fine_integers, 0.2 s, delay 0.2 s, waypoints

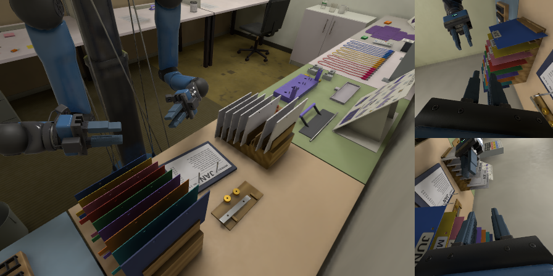R 417 -223 264, 47 87 -13, 4 12 99, 32. L 409 -45 208, 41 -91 -1, 35 17 -92, 20. Base. Camera 869 -364 656, -50 53 -68, 70 72 5
41717,-22296,26448,4954,20763,18187,3214,40913,-4474,20815,-218,19084,-17265,2022,0,0,0

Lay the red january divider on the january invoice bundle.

38550,-26527,26994,5545,19008,18979,3214,43672,-10846,21194,3567,18377,-16166,1933,-5,-37,-3
